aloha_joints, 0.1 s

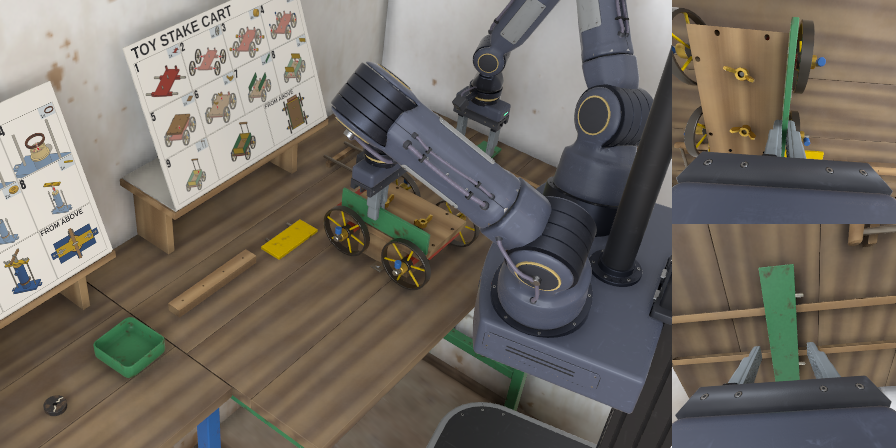R joints 32 31 1 118 -43 26 -71, 346 -372 860, 0 0 -100, 98 -21 0, 65. L joints 2 52 37 107 -59 57 -120, 406 26 925, 0 0 -100, 22 97 -1, 6. Torso joints 576. Base. Camera -66 1248 1967, 32 -70 -64, -89 -45 6
[0.027, 0.915, 0.647, 1.870, -1.037, 0.994, -2.098, 0.05, 0.563, 0.548, 0.016, 2.066, -0.757, 0.451, -1.231, 0.59, 0.576, 0.000, 0.000, 0.000]

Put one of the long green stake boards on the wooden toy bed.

[0.027, 0.916, 0.647, 1.867, -1.036, 0.997, -2.099, 0.15, 0.563, 0.569, 0.010, 2.062, -0.776, 0.436, -1.215, 0.59, 0.575, 0.000, 0.000, 0.000]
